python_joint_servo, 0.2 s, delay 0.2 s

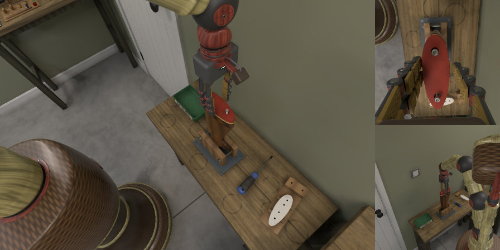R joints 31 22 17 89 0 51 -106, 557 -317 335, 1 -1 -100, 96 -27 1, 50. Torso joints 263. Base. Camera 267 -522 813, 32 40 -86, 62 -78 -13
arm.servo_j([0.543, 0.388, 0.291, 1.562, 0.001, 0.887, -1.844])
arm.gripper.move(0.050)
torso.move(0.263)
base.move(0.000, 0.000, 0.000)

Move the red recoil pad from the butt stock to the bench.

arm.servo_j([0.543, 0.390, 0.290, 1.560, 0.001, 0.888, -1.844])
arm.gripper.move(0.034)
